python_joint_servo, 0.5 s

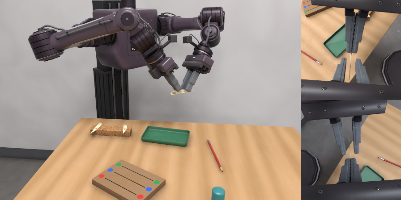R joints 86 67 -69 112 -72 12 -116, 515 -189 150, 31 49 -82, 94 -30 17, 1. L joints 96 9 -84 72 -66 20 -131, 528 -152 143, -4 -58 -81, -94 30 -17, 19. Torso joints 643. Camera 1073 -886 442, -66 66 -36, 71 70 0
right.servo_j([1.495, 1.168, -1.198, 1.948, -1.252, 0.205, -2.030])
right.gripper.move(0.001)
left.servo_j([1.674, 0.148, -1.466, 1.256, -1.149, 0.345, -2.281])
left.gripper.move(0.019)
torso.move(0.643)

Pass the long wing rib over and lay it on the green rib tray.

right.gripper.move(0.002)
left.servo_j([1.680, 0.142, -1.470, 1.251, -1.153, 0.343, -2.282])
left.gripper.move(0.010)
